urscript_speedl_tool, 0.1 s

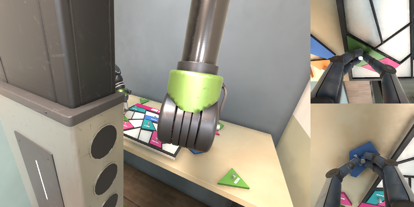R 239 439 576, 0 100 0, -100 0 5, 9, tips 0 -13 145, 12 12 146, -12 13 146. L -160 417 777, 0 100 -4, 84 -2 -55, 1, tips 0 9 146, 12 -7 146, -12 -10 147. Base. Camera 1267, 3 40 92, 100 -8 0

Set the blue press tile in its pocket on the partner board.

speedl(in_tool([0.001, -0.002, 0.005, 0.00, 0.00, 0.00]), a=5) # right
rq_move(252) # right
set_thumb([0.000, 0.012, 0.000]) # right
set_index([0.000, -0.012, 0.000]) # right
set_middle([0.000, -0.012, 0.000]) # right
speedl(in_tool([0.011, -0.003, 0.009, 0.00, 0.00, 0.00]), a=5) # left
rq_move(255) # left
set_thumb([0.000, 0.000, 0.000]) # left
set_index([0.000, 0.000, 0.000]) # left
set_middle([0.000, 0.000, 0.000]) # left
set_base([0.000, 0.000, 0.00])
